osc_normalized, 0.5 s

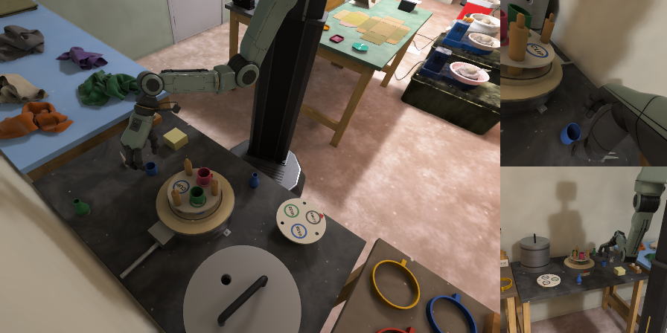R 577 -328 91, 0 0 -100, 100 -8 0, 61, tips 19 16 149, 31 96 150, 8 97 150, -13 49 80. Base. Camera 1050 161 816, -61 -14 -78, -32 95 8

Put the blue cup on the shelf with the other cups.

[-0.006, 0.001, -0.210, 0.000, 0.000, 0.000, 0.03, 0.000, 0.017, 0.000, 0.000, -0.012, 0.000, 0.000, -0.014, 0.000, 0.000, -0.006, -0.001, 0.000, 0.000, 0.000]
